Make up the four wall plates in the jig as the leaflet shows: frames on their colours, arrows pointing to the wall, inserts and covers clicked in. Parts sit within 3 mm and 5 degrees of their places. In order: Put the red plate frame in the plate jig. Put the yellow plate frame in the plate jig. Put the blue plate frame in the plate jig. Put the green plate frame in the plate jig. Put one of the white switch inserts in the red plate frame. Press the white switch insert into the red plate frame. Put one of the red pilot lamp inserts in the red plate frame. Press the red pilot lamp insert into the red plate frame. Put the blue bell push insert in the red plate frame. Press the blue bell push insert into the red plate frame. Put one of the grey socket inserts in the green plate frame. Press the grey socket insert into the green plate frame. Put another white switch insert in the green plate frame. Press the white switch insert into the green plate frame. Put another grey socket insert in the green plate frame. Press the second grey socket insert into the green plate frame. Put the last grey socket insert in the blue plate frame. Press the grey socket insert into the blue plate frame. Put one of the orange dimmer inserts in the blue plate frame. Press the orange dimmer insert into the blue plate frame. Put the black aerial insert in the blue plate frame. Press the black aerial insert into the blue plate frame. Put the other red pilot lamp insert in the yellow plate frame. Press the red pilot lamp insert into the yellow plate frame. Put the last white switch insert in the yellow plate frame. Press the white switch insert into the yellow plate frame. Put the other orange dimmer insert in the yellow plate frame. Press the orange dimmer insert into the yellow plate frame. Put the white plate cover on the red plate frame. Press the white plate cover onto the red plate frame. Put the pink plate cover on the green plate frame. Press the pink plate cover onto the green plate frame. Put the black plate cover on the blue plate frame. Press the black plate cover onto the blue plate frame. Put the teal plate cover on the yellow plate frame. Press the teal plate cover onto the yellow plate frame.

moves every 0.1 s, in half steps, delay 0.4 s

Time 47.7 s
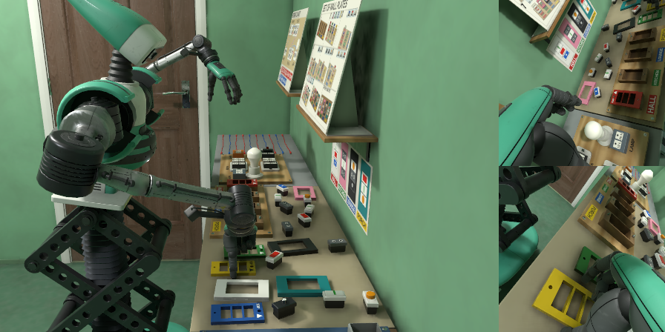C517 R491635488499600501494499600044t516506625i515587626m506544574r490540566l479539560e425557435 L473563657501600500426500567096t515512623i521394624m504394625r487393622l472396602e383551687

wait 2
Rt500503500i500497500
R500500500t500503500i500496500
hold
Rt500503500i500496500
Rt500503500i500495500
Rt501500500i500499500
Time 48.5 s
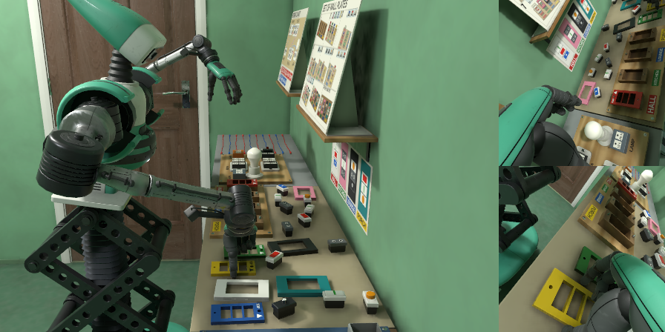C517 R491635488499600501494499600040t515509625i515583626m506544574r490540566l479539560e424557435 L473563657501600500426500567096t515512623i521394624m504394625r487393622l472396602e383551687

Rt501504500i501497500m500500498r500500498l500500499
Rm500500497r500500497l501500497
Ri500496499m500500497r500500497
Rt500505499i500496499m500500497r500500497l501500498
Rt500505500m500500497r500501498l500501498
Rr500501498
R498494500
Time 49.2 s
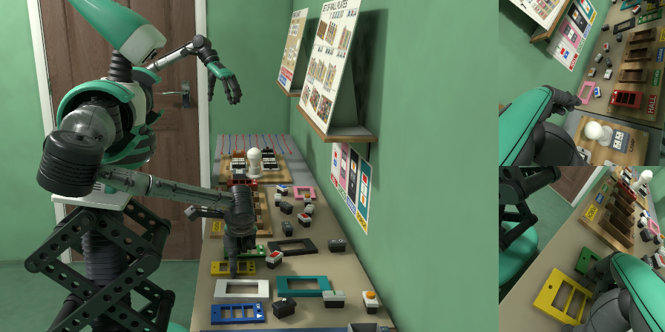C517 R491635488499600501494499600037t515510625i515580626m506544572r490540564l479539558e424557435 L473563657501600500426500567096t515512623i521394624m504394625r487393622l472396602e383551687

R500486500
R500472504
R502456510
R503444532
R506440558
